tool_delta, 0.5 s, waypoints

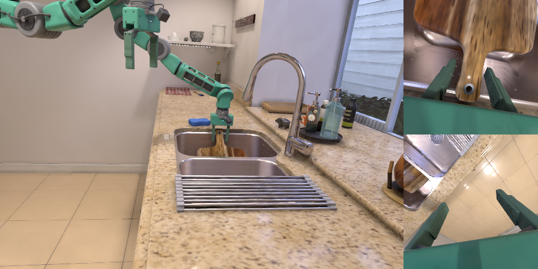R -165 53 802, 0 100 0, -39 0 -92, 104. L 123 453 1355, 0 100 0, -99 0 -11, 60. Base. Camera 610, 2 30 95, 100 -6 0

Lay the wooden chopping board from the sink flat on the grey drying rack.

R500500500 L500500508500500500500 B500500500
